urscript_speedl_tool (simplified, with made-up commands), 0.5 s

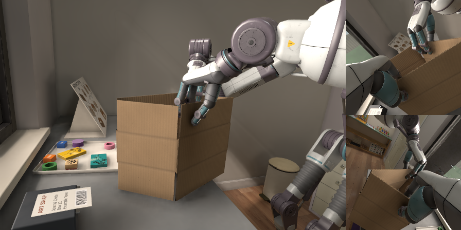R 91 140 731, -5 98 -17, -23 -17 -96, 0, tips 21 44 153, 29 63 154, 5 63 154. L 64 143 552, -13 98 13, 71 18 -68, 0, tips 21 -47 152, 29 -65 154, 6 -66 155. Base. Camera 1177, 2 25 97, 100 -7 0

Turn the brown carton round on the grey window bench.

right: speedl(in_tool([0.032, 0.002, 0.001, 0.01, -0.11, 0.69]), a=5)
right: rq_move(255)
right: set_thumb([0.000, 0.000, 0.000])
right: set_index([0.000, 0.000, 0.000])
right: set_middle([0.000, 0.000, 0.000])
left: speedl(in_tool([-0.059, -0.010, 0.003, 0.00, 0.06, 0.32]), a=5)
left: rq_move(255)
left: set_thumb([0.000, 0.000, 0.000])
left: set_index([0.000, 0.000, 0.000])
left: set_middle([0.000, 0.000, 0.000])
set_base([0.000, 0.000, 0.000])
